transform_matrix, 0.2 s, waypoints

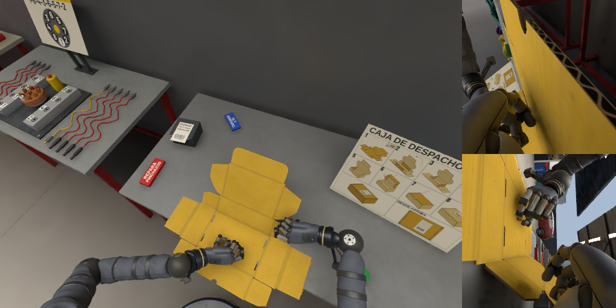R 588 -108 857, 42 68 -60, -70 66 26, 26, tips 16 18 106, 16 75 108, 6 44 74, -10 40 66, -21 39 60. L 466 39 806, 87 -1 -49, 2 100 1, 26, tips 16 -18 107, 16 -76 107, 6 -43 74, -10 -40 66, -21 -39 60. Base. Camera 315 -111 1702, 46 31 -83, 45 -89 -8
right matrix: -0.578 -0.701 0.417 0.588 -0.312 0.662 0.681 -0.108 -0.754 0.264 -0.602 0.857; gripper: 0.026; thumb: 0.016 0.018 0.106; index: 0.016 0.075 0.108; middle: 0.006 0.044 0.074; ring: -0.010 0.040 0.066; little: -0.021 0.039 0.060
left matrix: -0.486 0.018 0.874 0.466 0.018 1.000 -0.011 0.039 -0.874 0.010 -0.486 0.806; gripper: 0.026; thumb: 0.016 -0.018 0.107; index: 0.016 -0.076 0.107; middle: 0.006 -0.043 0.074; ring: -0.010 -0.040 0.066; little: -0.021 -0.039 0.060
base: 0.000 0.000 0.000

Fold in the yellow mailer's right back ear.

right matrix: -0.558 -0.731 0.392 0.570 -0.403 0.652 0.642 -0.103 -0.725 0.200 -0.659 0.835; ring: -0.010 0.041 0.067; little: -0.021 0.039 0.059
left matrix: -0.500 0.013 0.866 0.467 0.009 1.000 -0.009 0.042 -0.866 0.003 -0.500 0.796; gripper: 0.028; thumb: 0.028 -0.016 0.108; little: -0.021 -0.039 0.059
